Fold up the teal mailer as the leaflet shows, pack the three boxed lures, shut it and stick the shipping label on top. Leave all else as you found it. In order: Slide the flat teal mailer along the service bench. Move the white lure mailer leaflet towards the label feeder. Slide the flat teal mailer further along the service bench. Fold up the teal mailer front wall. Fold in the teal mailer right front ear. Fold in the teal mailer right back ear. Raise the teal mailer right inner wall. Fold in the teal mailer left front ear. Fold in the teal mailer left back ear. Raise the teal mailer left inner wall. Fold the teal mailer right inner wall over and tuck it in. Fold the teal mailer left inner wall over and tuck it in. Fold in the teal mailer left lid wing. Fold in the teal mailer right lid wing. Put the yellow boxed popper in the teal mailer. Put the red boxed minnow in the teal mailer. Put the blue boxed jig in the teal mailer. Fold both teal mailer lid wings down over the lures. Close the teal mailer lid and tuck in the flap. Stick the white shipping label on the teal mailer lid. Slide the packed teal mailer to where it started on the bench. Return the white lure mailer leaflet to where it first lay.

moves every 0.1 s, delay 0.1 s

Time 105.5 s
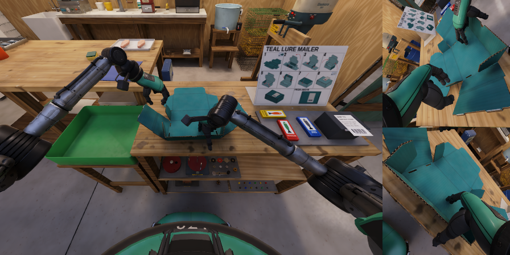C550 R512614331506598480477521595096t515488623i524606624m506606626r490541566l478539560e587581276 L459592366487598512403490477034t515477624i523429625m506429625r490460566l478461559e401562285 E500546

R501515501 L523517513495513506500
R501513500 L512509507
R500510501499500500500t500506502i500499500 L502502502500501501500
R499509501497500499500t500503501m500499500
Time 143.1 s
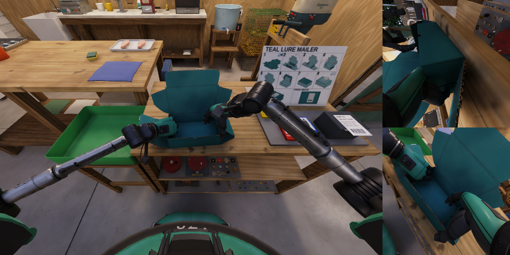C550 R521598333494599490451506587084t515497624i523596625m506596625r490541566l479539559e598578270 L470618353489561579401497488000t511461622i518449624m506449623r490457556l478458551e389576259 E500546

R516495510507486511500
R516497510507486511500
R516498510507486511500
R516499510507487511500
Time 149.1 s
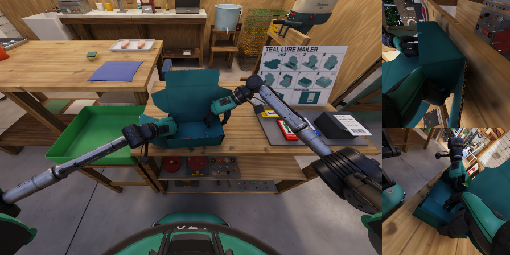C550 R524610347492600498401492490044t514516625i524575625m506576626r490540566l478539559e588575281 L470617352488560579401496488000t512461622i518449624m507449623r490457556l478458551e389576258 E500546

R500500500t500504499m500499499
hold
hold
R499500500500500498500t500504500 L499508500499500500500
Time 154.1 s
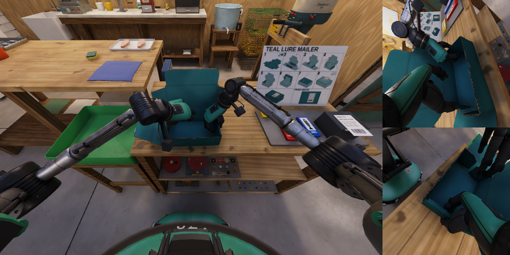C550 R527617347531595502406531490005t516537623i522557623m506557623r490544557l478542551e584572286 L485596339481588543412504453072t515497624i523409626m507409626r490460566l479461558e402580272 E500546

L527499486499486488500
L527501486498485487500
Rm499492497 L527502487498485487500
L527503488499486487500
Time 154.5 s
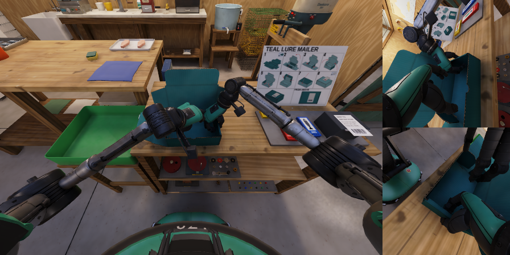C550 R527617347531595502406531490005t516537623i522557623m506557623r490544557l478542551e584572286 L498596332491592537428520433078t515500624i524406626m507407626r490460566l478461560e415590269 E500546

L527504490499486488500
L526505491498486488500
L525504493498486487500
L525505494499486487500
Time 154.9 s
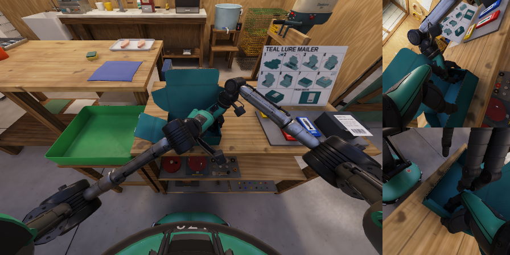C550 R527618347531595502406531490005t516537623i522557623m505557623r490544557l478542551e584572286 L508597329499594535445529421078t515500624i524406626m507407626r490460566l478461560e424595266 E500546

L524505495499486487500
L524506496499486488500
Rt500530485 L523506498498485488500
L521507499498485488500
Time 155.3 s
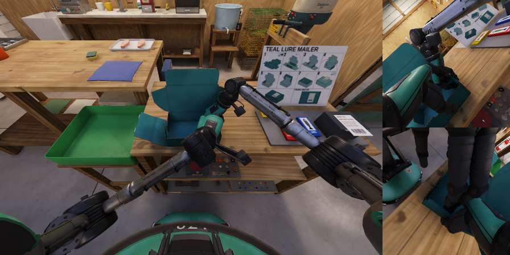C550 R527618347531595502406531490005t516537623i522557623m505557623r490544557l478542551e584572286 L519599327510594534469535412078t515500624i524406626m507407626r490460566l478461560e435600260 E500546

L514510500499490491500
L506514500500496496500e501502495
L501515500
L499514500
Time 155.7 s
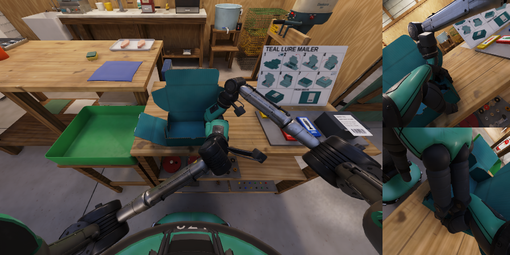C550 R526617347531595502406531490005t515537623i522557623m505557623r490544557l478542551e584572287 L526603326517592534487537408078t515500624i524406626m507407626r490460566l478461560e442602256 E500546

L500512500
L500511500
L500514500
L500515501m499502501
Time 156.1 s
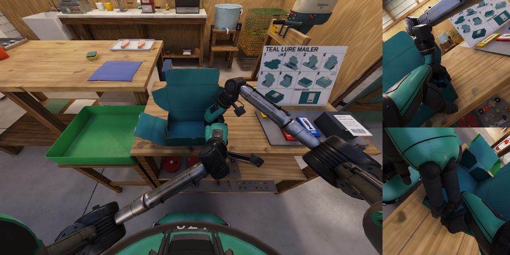C550 R527618347531595502406531490005t515537623i522557623m505557623r490544557l478542551e584572287 L526607326517592536487538409079t515500624i524406626m507405624r490460566l478461560e441603255 E500546

L500515502m499504502
hold
L499513502m499506503
Lm499507503
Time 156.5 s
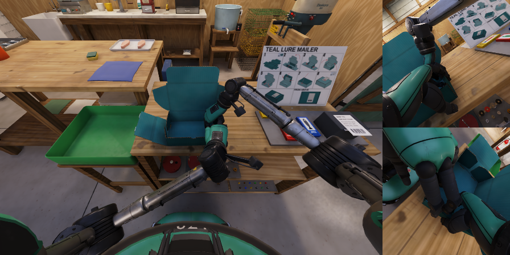C550 R527618347531595502406531490005t515537623i522557623m505557623r490544557l478542551e584572287 L526608326518591539487541410080t515500624i524406626m507403623r490460566l478461560e440603254 E500546

Lm499508503
Lm499509504
Lm499510504
L500507502494502501500m499510503
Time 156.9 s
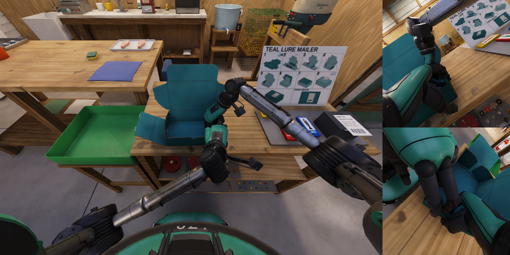C550 R527618347531595502406532490005t515537623i522557623m505557623r490544557l478542551e584572287 L526608326518590539487541410080t515500624i524406626m507403624r490460566l478461560e440603254 E500546

L499500501494505502500m499511503
L497498501495505502500
L494498500m500511501
L494502499497501500500
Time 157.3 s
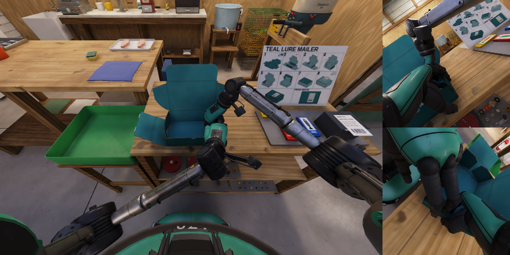C550 R527617347531595502406531490005t515537623i522557623m505557623r490544557l478542551e584572286 L525606326518592536483539410079t515500624i524406626m506406627r490460566l478461560e439602255 E500546

L496506500m500507499
L498510500
Rt499529485i499490496r500499499 L499513500m499505499
L499515500m499506499
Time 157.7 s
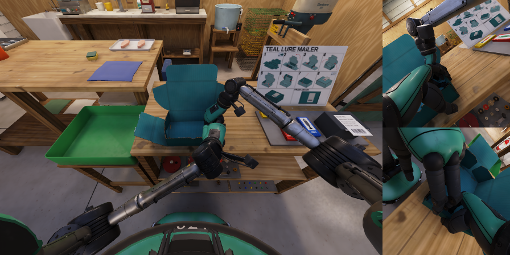C550 R527618347532595502406532490005t515537623i522557623m505557623r490544557l478542551e584572287 L524606326519592535482539410078t515500624i524406626m507408626r490460566l478461560e437603254 E500546

L499517501
L499516501
hold
L499514502m498509502
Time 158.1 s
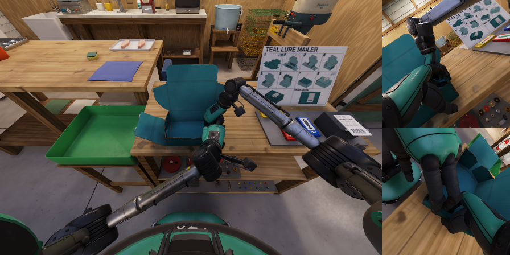C550 R527618347532595502406532490005t515537623i523557623m505557623r490544557l478542551e584572287 L524608326520591537482541410079t515500624i524406626m507405623r490460566l478461560e436603254 E500546

Lm498510503
Rt499526488i499491497m500493497
Rt499513496i500496499m500497499 L499515502
Rt500499500i500500499m501500500r500500501 L499517502m498510503
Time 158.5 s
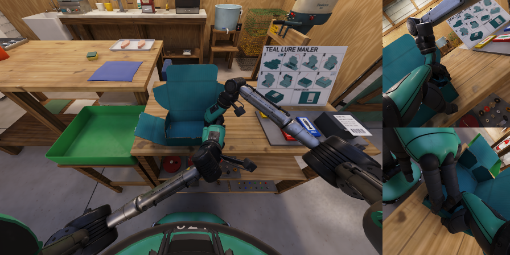C550 R527618347532595502406532490005t515537623i523558623m505557623r490544557l478542551e584572287 L524608326520590538482541411079t515500624i524406626m507405624r490460566l478461560e436603253 E500546

Ri500501500m500501500r500501500
Rt500499500i500502500m500502500r500501500
Rt500499499i500502500m499502500 Lm498511503
Rt500500499r500499500
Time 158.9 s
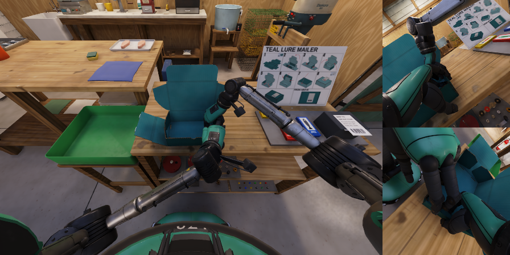C550 R527618347531595502406531490011t514533623i523560623m505559623r490545557l478542551e584572287 L524608326520590538482542411080t515500624i524406626m506404625r490460566l478461560e436603253 E500546

Rt501498499i500503500m500503500 Lm498513503
Rt501497500i500501500 L499516502
Ri500499500 Lm498514503e499499504
Rt500497501i500500501m500502501r500499502l500498502
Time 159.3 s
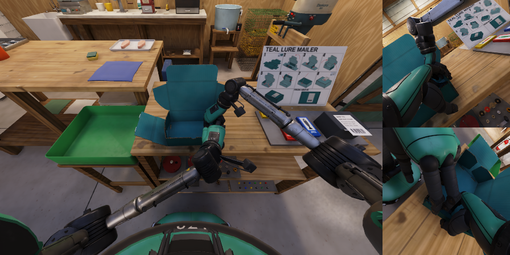C550 R527617347531595502406531490015t515531623i523562623m505562623r490544557l478542551e584572287 L524608326520590539483542411080t515500624i524406626m506404626r490460566l478461560e436603253 E500546

Rt500497501i501503501m501503501r500499503l500498505 Lm499515502
Rt500497501i501504501m501504501r500496504l500499504 Lm499515501
Ri501504501m501503501r500497504
Rr500499502l500501503 Lm499516501
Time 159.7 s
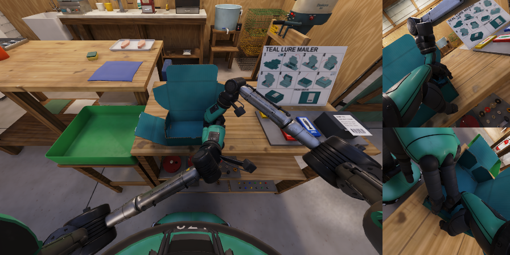C550 R527617347531595502406531490022t515528624i524564624m506565625r490541561l478540555e584572287 L524608326520590539482542411080t515500624i524406626m506404626r490460566l478461560e436603254 E500546

Rr500500503
Rr500500503l501500502 Lm499516500
Lm498516500
Rl500499501 Lm498517500
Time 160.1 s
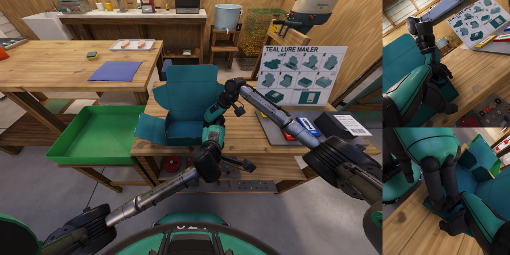C550 R527617347531595502406531490024t515527624i524566625m506566625r490540565l479540558e584572287 L524608326520590539482542411079t515500624i524406626m506405625r490460566l478461560e436603254 E500546

Rl500499501
Ri500501500
R500500502499500501500t500497500i500503500m500503500l501500501 Lm499517501
R500496502499502506500 L499516501
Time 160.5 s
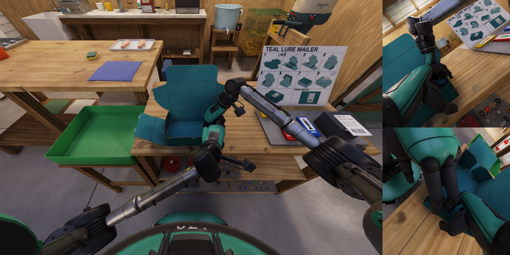C550 R527617347531595502406531490024t515527624i524567625m506566625r490540566l478539559e584572287 L524608326520590538482542411079t515500624i524406626m506405625r490460566l478461560e436603254 E500546

R499490502499505512500i500503500m500503500 Lm499518501
R502482504499505517500 L500508500
R504474506499502519500 L500499499
R503467506499500517500 L500489496
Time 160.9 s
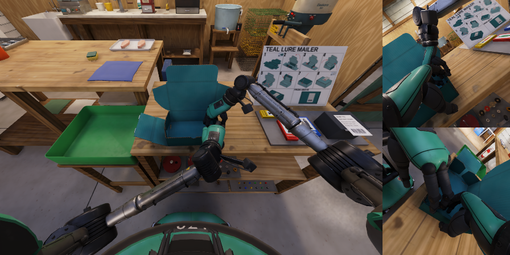C550 R526612348513599499401513495030t515524624i524570625m506570625r490540566l479539559e587573284 L524608326519591537482541410079t515500624i524406626m506406626r490460566l478461560e436603254 E500546

R500464504500501513500t500497500i500503500m500503500 L497480493496501501500t500498500i500501500m500509499
R494473500501506507500t500491500i500508500m500508500 L481478496498506500500t500492500i500506500m501497499
R489488498503512502500t500489500i500509500m500510500 L461483501498511500500t500488500i500510500m501498499
R485497497504516499500m500507500 L449488505498515500500t500488500i500510500m501506500e439485502
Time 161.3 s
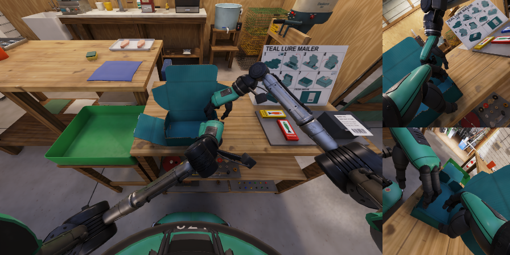C550 R523599348498600501400498504045t514517624i524577625m506577625r490540566l479539559e590573282 L516600324521592532475537410063t515493624i524413626m506417625r490460566l478461560e429601255 E500546

R483500497504517498500 L447489507499516500500t500489500i500510500m500512500e433478501
R484502497504516498500 L448490508500516500500t500489500i500511500m500507500e432471497
R485504497505516498500 L448491507501516499500i500510500m500505500e433464492
R485505497505516498500 L448491507501515498500t500494499i500504499m500505499r500500499l501500499e434455488
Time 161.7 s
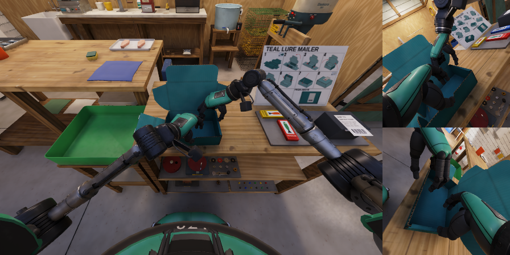C550 R518600348501600507403500525052t514513624i524580625m506581625r490540566l479539559e591574279 L498596326527593527457536417040t515480624i524425626m506427625r490460566l478461560e409594254 E500546

R486508497505516498500 L448492507501515498500t500501500i500503500m500502500r500501500l501500500
R487510498506516499500 L448493508502515497500t500498500i500503500m500502500r500501500
R489514498506516499500 L449495508503514496500t501489498i499508499m500505499r500500498l500500498
R491513500505514499500 L453497509503512496500t500499500i500500499m500499500r500499500l500501500
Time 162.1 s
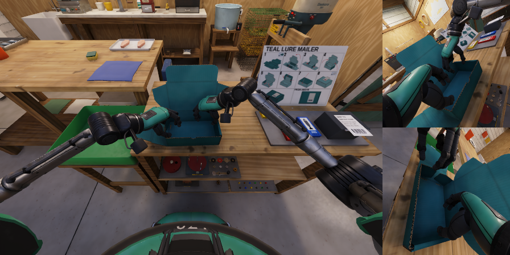C550 R513604347506599514412499547052t514513624i524580625m506581625r490540566l479539559e591578277 L477593328535591522441540430032t515477624i524430626m506430625r490460566l479461559e383572248 E500546

R492513501504512499500 L457498509503510496500i500497500l500500501e481461485
R493514501503511499500 L459500509503509496500e492486483
R496520500 L457503509504509495500e499506481
R499525499501502499500e500505494 L453505509505511494500e506521482
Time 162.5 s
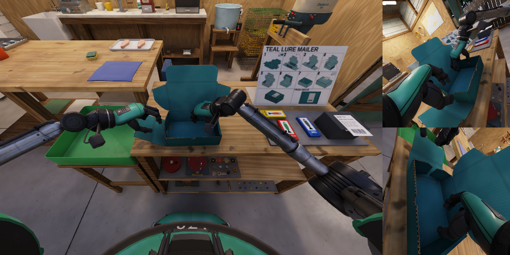C550 R509611347511598517421498561052t514513624i524580625m506581625r490540566l479539559e587583274 L456592332544587521433547443033t515477624i524429625m506429625r490459566l479461560e373556240 E500546

R500526500 L450509509507512493500e512532486
R500522500 L450513509508512492500e517536494
R501518499 L453521509508512492500e519535505
R500513499 L456526510509512493500e520531515
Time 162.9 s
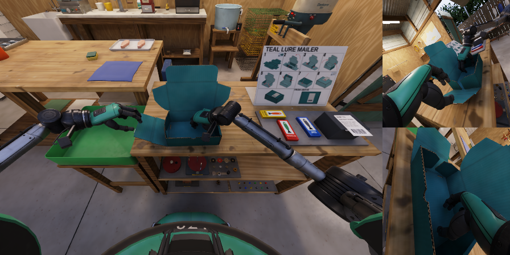C550 R509620347511598518421498562052t514513624i524580625m506581625r490540566l479539559e588584272 L438596336555580522431559458033t515477624i524429625m506429625r490459566l479461560e377567236 E500546

R500511500 L461534510509511493500e521527524
R501510500t501501501 L468535510508510494500
R502511500i500502501 L483525507504507497500
Rt502502501 L496511504501504500500
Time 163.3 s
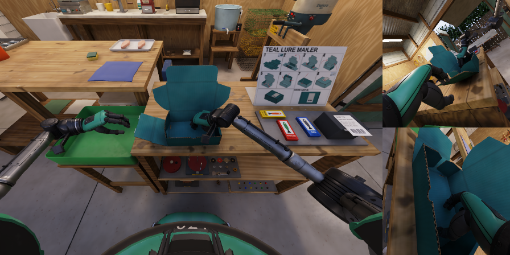C550 R509621348511598518421498562053t513512624i523579625m506581625r490540566l479539559e588585272 L422608340566571523433570477033t515477624i524429625m506429625r490459566l479461560e387579247 E500546

R502511500
Ri501503500
Rt503503500i501503500
Ri501503500
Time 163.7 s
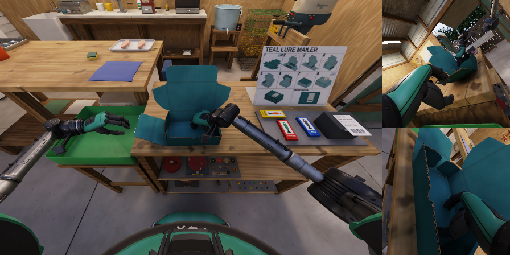C550 R509621348511598518421498562052t513513624i523579625m506581625r490540566l479539559e587585272 L422609340566572522432570478033t515477624i524429625m506429625r490459566l479461560e387579248 E500546

Rt504503501
Rt504503501i501504501 L501501502
hold
Rt505503500
hold
Ri501504500
L503506502500498500500t500497500i500504500m500504500
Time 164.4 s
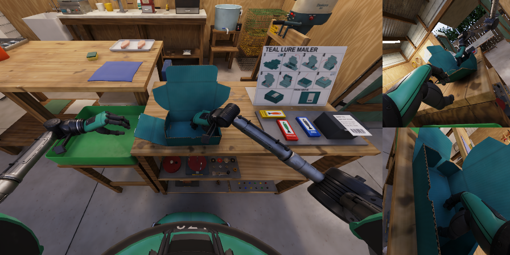C550 R509621348511598518421497561052t514513624i524579626m506581625r490540566l479539559e587585272 L422609340566572522432569477033t515477624i524429625m506429625r490459566l479461560e387579248 E500546

L509515502500495500500t500493499i500503500m500503499r500500499l500500499
Rt505503501i501504500 L518514502500497500500t500501500i500501500m500499500r500501500l500501500
L527503504500504500500t500503500i500498500m500498500
Ri501505500 L535488506500511499500t500508500i500494500m500494500
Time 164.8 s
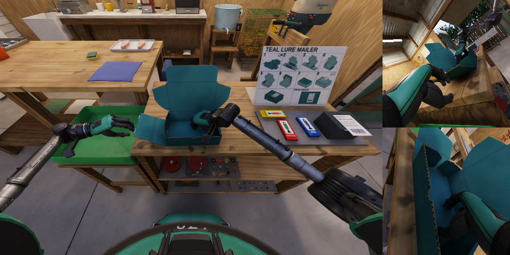C550 R509621348511598518421498561052t514513624i524580625m506581625r490540566l479539559e587585272 L428613341565572524432570475029t515474624i524431625m506430625r490460566l479461560e389581246 E500546

Rt506503500 L540476508500516497500t500506500i500494500m500495500
L543473508500518496500l500499500
Ri500503501 L543476508500517496500e516499534
L543484507500513496500e517501527
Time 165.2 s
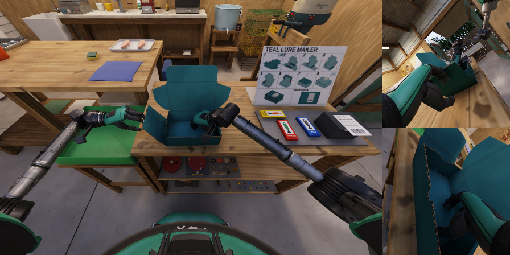C550 R509621348512598518421498561053t514513624i524581625m506581625r490540566l479539559e587585272 L445604342572569509432572491041t515481624i524425625m506425625r490460566l478461560e394582256 E500546

Rt506503501 L544492506500506496500e516506515
Ri500503500 L541497505
Rt507504500i500503500 L533500506500500501500
L525502506500500505500
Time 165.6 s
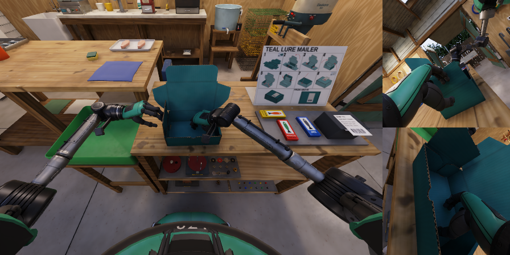C550 R509621348511598518421498561053t514513625i524581626m506581625r490540566l479539559e587585272 L464600344575567503434575497041t515481624i524426625m506425625r490460566l478461560e401584265 E500546

Ri500502500 L521506504500499509500
L519508503499499513500
L516508503499500516500i500497501m500499501
Rt508505500 L512507503499500519500m500498501
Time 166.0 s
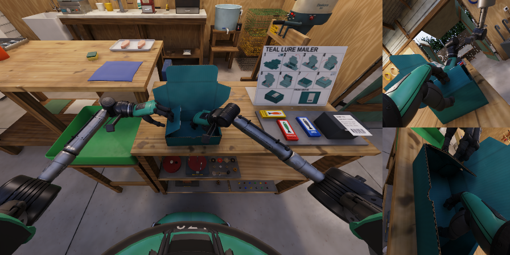C550 R509621348511598518421498561053t514513624i524581625m506581625r490540566l479539559e588585272 L470603345565576502424565496040t515481624i524426625m506426624r490460566l478461560e402583267 E500546

L508507503499500520500
Ri500501500 L506507502499500519500
L506506502499500519500i500501499m500498501
L505506502499500519500
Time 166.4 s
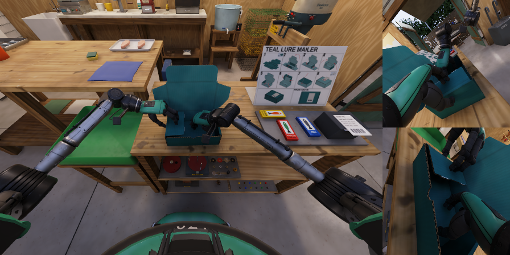C550 R509621348511598518421498561053t514513624i524581625m506581625r490540566l479539559e587585272 L473606346538592501408538496042t515482624i524424626m506425625r490460566l478461560e400578272 E500546

Rt509505501 L505507502499500519500t500499501
Ri500500501 L505508502499500519500e502487515
L505508502499500519500
L504509502499500519500
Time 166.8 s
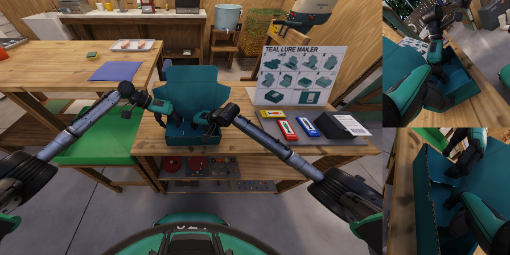C550 R509620348512598518421498561053t515513625i524581626m506581625r490540566l479539559e587585272 L473608346511599500401511495043t515482625i524425625m506424625r490460566l478461560e401572279 E500546

L504510501499501519500m500500501
Ri499500500 L503511501499501519500t500498499i500504500
Rt509505500 L502512502499500518500t501490498i500502500m500504499r500499499l501500499
Ri499499500 L501512502500500516500r500499498l501500498
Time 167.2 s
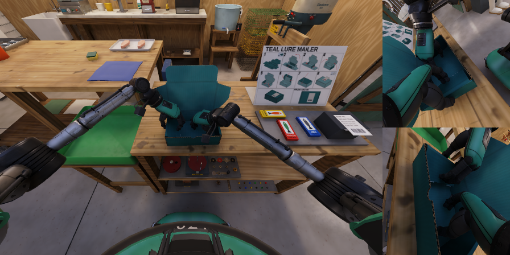C550 R509620348511598518421498561053t515513625i524581626m506581625r490540566l479539559e587585272 L474612346488599499401488496042t515482625i524427625m506423626r490460566l478461560e404570283 E500546

L500511502500500514500t500491499i500501500m500504499
Rt509505499 L500511501500500511500t500491499i500502500r500500498l500500498
Ri500499499 L500511501499500506500t500491499i500504500m500503500r500500498
L499509501499500503500t500490498i500504499m500503499r500499498l500500498
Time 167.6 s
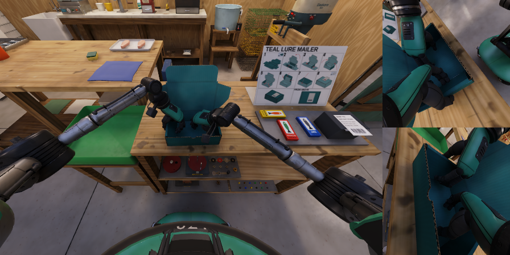C550 R509621348511598518421498561053t515513624i523581625m506581625r490540566l479539559e587585272 L472616346469595498405469495033t515477624i524429625m506428625r490460563l479460557e409568288 E500546

L500506501t501488498m500504499r500499498l500499498
L500504501t501489498i499503500m500504499r500499498
Ri500498500 L499503501t501488498i499504500m500504499
L498503501t501487497i499505499m500506499
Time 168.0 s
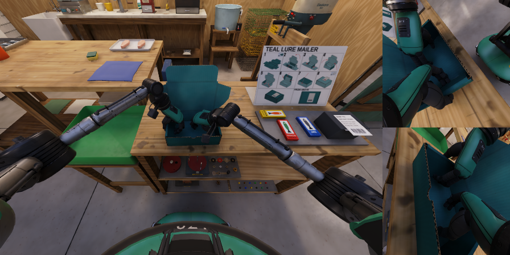C550 R509621348512598518421498561053t515513624i523582625m506581625r490540566l479539559e587585272 L472617346468595498405468495028t515474624i523431625m506430624r490458561l479459555e409568288 E500546

Ri501497501 L497503501t501486497i500506499m500507499
Rt509506501 Lt501485497i500507499m500508498l500500499
L497503501t501485496m500509497r500500499
Ri500497500 L497504501t501484496i499508498m499510497
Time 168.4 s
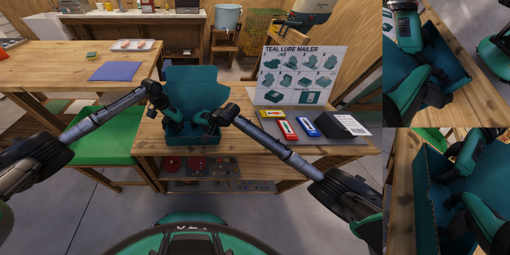C550 R509620348511598518421498561053t516513624i524581626m506581625r490540566l479539559e587585272 L471617346469595498405469495027t515472624i524431625m507429625r490458561l478459555e409568288 E500546

hold
Lt501483495i499509498m499510497
Lt502481495i499510498m500511497r499500499l500500499
Rt508506500 Lt502480494i499510497m500511496
